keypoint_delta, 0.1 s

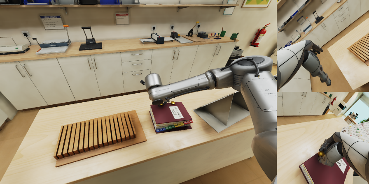R 145 507 531, -2 100 0, 81 1 59, 16, tips 16 33 134, 26 66 135, 6 65 134, -11 46 60. L -566 210 177, 0 100 0, 21 0 -98, 104, tips 9 10 133, 25 -112 135, 6 -113 135, -11 -113 131. Base. Head -12 38. Camera 587, 0 62 79, 100 0 0

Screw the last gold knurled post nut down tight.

R497500502514501513496500483t499519493i498491497m501494498r500500500 L500500501 B500500500 E500500
